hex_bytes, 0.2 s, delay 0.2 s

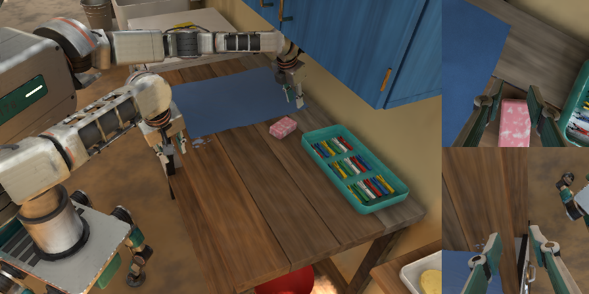R -131 625 656, 7 94 33, -85 23 -47, 40. L 265 690 993, 30 94 19, 59 -2 -80, 35. Camera 792, 0 68 73, 100 0 0

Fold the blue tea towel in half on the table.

6FE76E9288AD760976B888A87C78627EE84E840C1A
